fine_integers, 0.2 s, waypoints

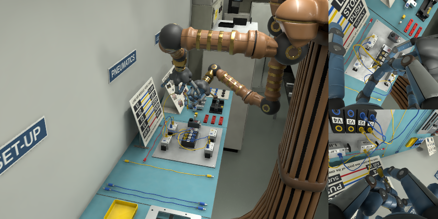R 530 -241 269, 42 65 -63, 34 53 78, 0, tips 0 29 136, 12 0 180, 0 -24 90, -15 0 180. L 579 -234 354, 0 -39 -92, -20 -90 38, 0, tips 0 7 164, 128 0 172, 0 -7 163, -116 0 177. Base. Camera 253 1447 1071, 22 -87 -44, -97 -26 2
52994,-24116,26906,7474,25278,12078,0,0,2924,13635,1235,-5,17953,-2,-2388,9004,-1464,26,18010,57910,-23415,35394,27331,-2761,496,0,0,696,16374,12803,42,17176,0,-699,16331,-11606,-10,17659,0,0,0

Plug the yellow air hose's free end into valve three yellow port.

52515,-25119,21909,7207,25340,12122,0,0,3695,11862,-502,15,16958,-2,-2215,10285,339,24,17005,57556,-24167,30395,27292,-2504,491,0,0,-1449,14262,12878,41,17127,2,2359,13154,-11576,-10,17672,-14,2,-2
